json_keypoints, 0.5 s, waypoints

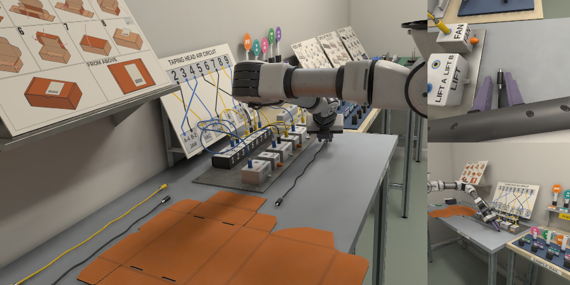R 578 -504 24, 17 -69 -70, -97 -25 1, 22. Base. Camera 219 797 458, 50 -81 -30, -86 -50 -9
{"arm": {"points": [557.5, -421.7, 108.2, 598.9, -499.0, 23.6, 558.0, -509.6, 23.8]}, "base": [0.0, 0.0, 0.000]}

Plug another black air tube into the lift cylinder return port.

{"arm": {"points": [558.2, -426.0, 100.1, 588.6, -506.3, 15.6, 568.9, -511.3, 15.7]}, "base": [-0.4, -0.2, 0.000]}
